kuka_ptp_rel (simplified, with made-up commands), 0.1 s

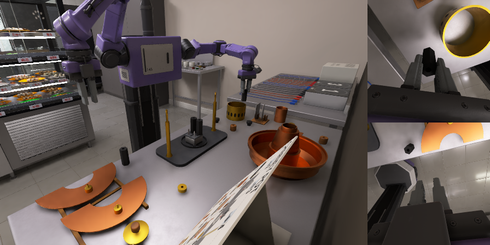R joints 157 -13 -44 117 49 -68 -43, 380 -440 272, 1 0 -100, 10 -100 0, 18. L joints 143 90 33 115 55 104 -36, 416 422 150, 0 1 -100, -48 -88 -1, 25. Torso joints 725. Base. Camera 1035 -588 455, -70 58 -41, 65 76 -2

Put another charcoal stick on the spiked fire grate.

L: PTP_REL {A1 -0.67, A2 -3.05, A3 0.87, A4 2.21, A5 2.49, A6 -1.45, A7 3.76}
L: GRIP(0.0)
